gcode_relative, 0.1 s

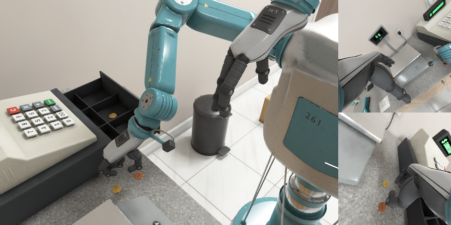R 583 -307 41, 0 -1 -100, 90 -44 0, 15, tips 17 26 106, 17 67 107, 7 43 74. L 467 -77 373, 0 0 -100, -100 0 0, 96, tips 15 12 123, 21 -106 124, 4 -106 125. Camera 814 126 652, -51 -56 -65, -74 67 0

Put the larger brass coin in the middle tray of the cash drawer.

T1 G91 G1 X5.8 Y0.2 Z-6.4 A0.0 B0.0 C0.0 S17.2
